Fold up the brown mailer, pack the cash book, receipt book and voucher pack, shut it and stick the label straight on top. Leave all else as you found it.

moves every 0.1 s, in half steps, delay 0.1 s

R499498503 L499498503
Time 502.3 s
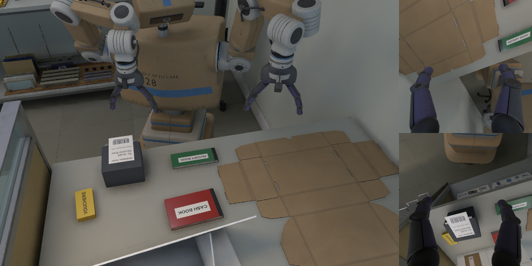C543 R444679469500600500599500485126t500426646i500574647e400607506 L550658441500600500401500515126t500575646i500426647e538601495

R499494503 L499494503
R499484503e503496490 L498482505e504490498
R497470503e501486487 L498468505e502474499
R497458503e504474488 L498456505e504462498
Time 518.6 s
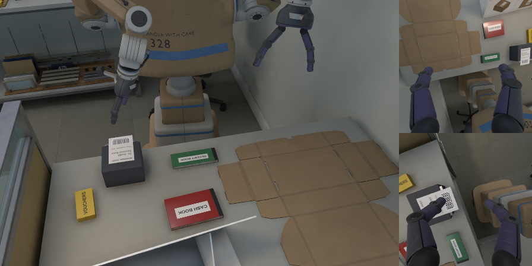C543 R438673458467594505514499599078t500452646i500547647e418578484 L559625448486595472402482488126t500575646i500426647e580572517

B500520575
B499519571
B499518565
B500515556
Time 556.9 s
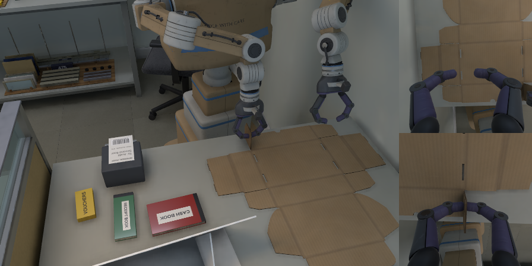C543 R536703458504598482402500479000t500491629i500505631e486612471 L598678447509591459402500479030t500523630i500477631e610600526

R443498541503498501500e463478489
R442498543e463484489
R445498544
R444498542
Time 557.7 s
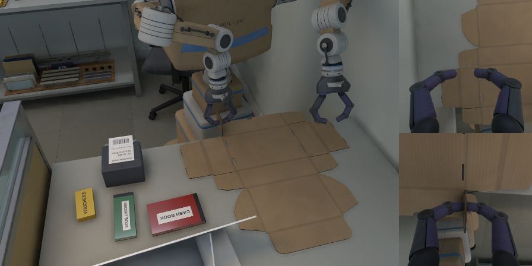C543 R513702475505598483403501477000t500491629i500505631e470607467 L598678447509591459402500479030t500523630i500477631e610601526

R459498532
R470498523
R486498512
hold
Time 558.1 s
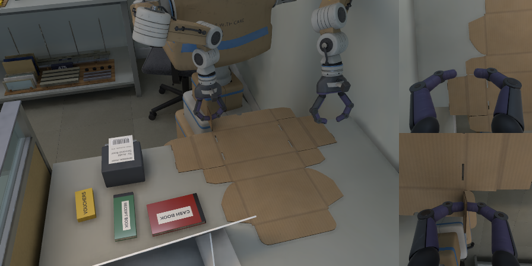C543 R505702481505598483403501477000t500491629i500505631e466607466 L598678447509591459402500479030t500523630i500477631e610601526

hold
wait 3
R503498501
hold
hold
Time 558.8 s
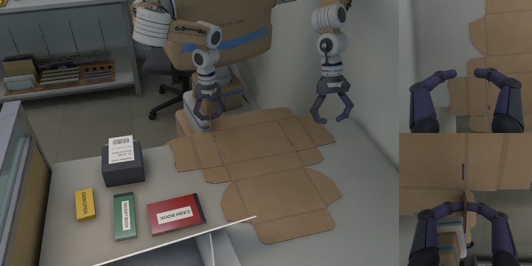C543 R505703481505598483403501477000t500491629i500505631e466607466 L598678447509591459402500479030t500523630i500477631e610601526

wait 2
B499499501
R503496501 B498497503
R503496501500502500500 B497496505
R503498501500504500500 B497495507
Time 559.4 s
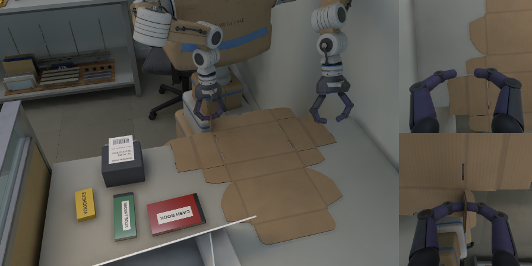C543 R506703481505598483403501477000t500491629i500505631e466607466 L598678448509591459402500479030t500523630i500477631e609601527

R505498502 B496494508
R506498500500504500500 B495492510
R506496500500504500500 B494491511
R506496500500504500500 B493490512
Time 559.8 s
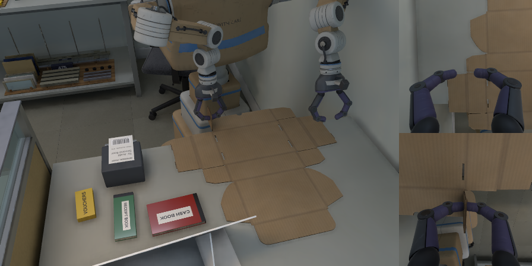C543 R506703481504598483403500477000t500491629i500505631e467607466 L598678450510591459403500476030t500523630i500477631e607601529

R508498499500506500500 B493489513
R510498498500506500500 B492488514
R510498498500506500500 B492488515
R510498498500506500500 B492487516
